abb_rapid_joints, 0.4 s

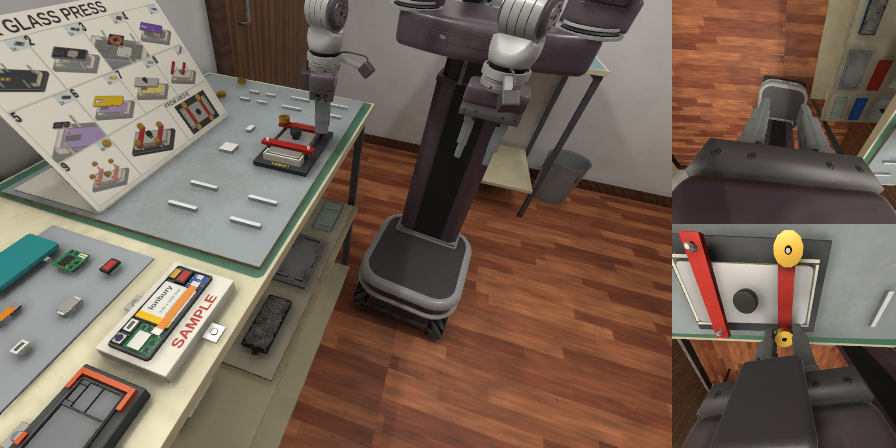R joints 15 26 41 99 -1 14 55, 382 -276 903, 1 0 -100, -93 -36 0, 25. L joints -21 31 25 100 1 24 -160, 412 53 947, -1 -1 -100, 0 -100 1, 40. Torso joints 787. Base. Camera 1017 42 1253, -68 -28 -68, -43 90 6
T_ROB_R: MoveAbsJ [15.0,26.4,40.8,98.7,-0.5,13.6,54.6], vmax, fine, tool0;
T_ROB_R: g_MoveTo 25.1;
T_ROB_L: MoveAbsJ [-20.8,31.4,25.0,99.6,1.2,24.3,-160.4], vmax, fine, tool0;
T_ROB_L: g_MoveTo 39.8;
Set_torso [786.6];
Set_base [0.0,0.0,0.0];

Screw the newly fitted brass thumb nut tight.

T_ROB_R: MoveAbsJ [15.2,26.3,40.5,99.3,1.3,13.2,108.8], vmax, fine, tool0;
T_ROB_R: g_MoveTo 21.1;
T_ROB_L: MoveAbsJ [-20.8,31.4,25.0,99.7,1.2,24.2,-160.4], vmax, fine, tool0;
